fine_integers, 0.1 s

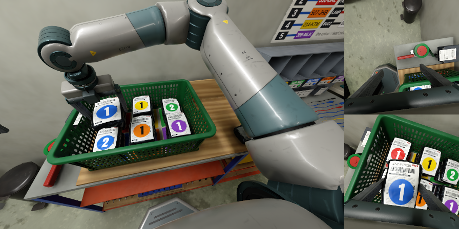R 530 119 262, 25 1 -97, 5 -100 1, 120. L 443 437 295, 0 0 -100, 99 -12 0, 128. Base. Head -18 46. Camera 132 -22 595, 66 -22 -72, -31 -95 0
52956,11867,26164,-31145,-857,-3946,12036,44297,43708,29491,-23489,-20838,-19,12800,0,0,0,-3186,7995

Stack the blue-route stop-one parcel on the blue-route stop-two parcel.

51532,17316,23622,-31248,1458,-4116,11022,44293,43673,29496,-23498,-20844,-15,12800,3,-11,2,-3162,8000
